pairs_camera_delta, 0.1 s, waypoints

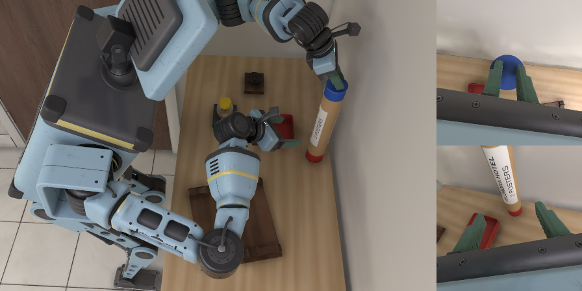R 192 -40 1232, 76 1 65, 44 74 -51, 79. L 314 -168 1151, 52 54 66, -13 82 -56, 22. Base. Camera 1199, 0 -57 -82

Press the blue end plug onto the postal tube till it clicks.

R: position x=+1 y=+0 z=+0 rotation rx=-0.5 ry=-0.3 rz=+0.5 | L: position x=+4 y=+17 z=+27 rotation rx=+0.1 ry=-0.2 rz=-0.2 grip=-1 | base forward=+0 left=+0 turn_left=+0.0
